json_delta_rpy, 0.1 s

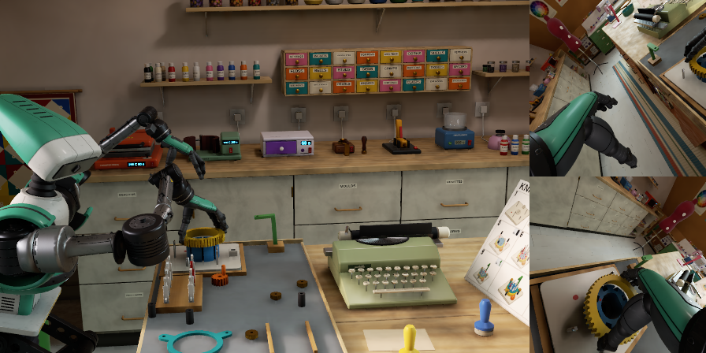R 477 144 95, 3 2 -100, 80 60 4, 96, tips 15 -19 119, 21 113 121, 4 112 123, -12 109 121, -28 103 103. L 418 431 200, 0 -1 -100, -100 0 0, 96, tips 15 12 123, 21 -106 124, 4 -106 125, -13 -107 122, -28 -104 102. Base. Camera 527 -1713 701, 7 97 -23, 100 -8 -2

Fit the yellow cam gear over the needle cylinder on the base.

{"right": {"position": {"x": -0.2, "y": 0.1, "z": -2.7}}}
